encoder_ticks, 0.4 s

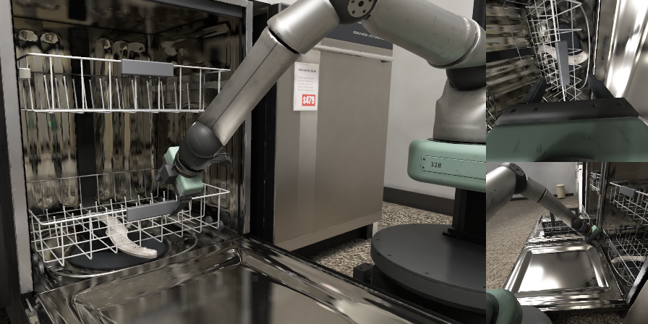R joints 8 71 -38 87 -48 15 29, 515 -479 211, -1 -76 -65, 0 65 -76, 83. Torso joints 109. Camera 938 314 424, -63 -76 -15, -77 64 1
2136,2857,1616,3037,1500,2222,2381,83,109

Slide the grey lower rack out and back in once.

2191,2898,1625,2966,1487,2217,2375,83,109
